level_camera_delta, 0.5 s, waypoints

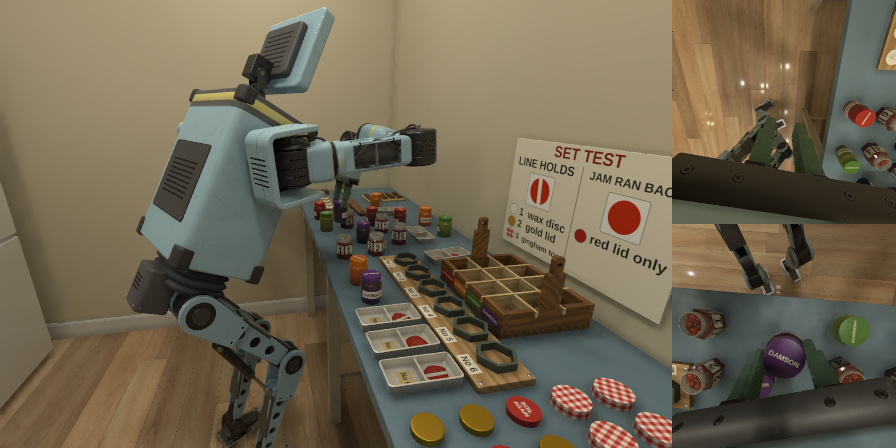R 10 322 1190, -23 97 -12, -48 0 88, 46. L -272 236 1446, -1 100 0, 100 1 -1, 22. Base. Camera 460, 0 32 95, 100 1 0

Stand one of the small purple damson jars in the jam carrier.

R625473347499448500490 L500500500 B500500500
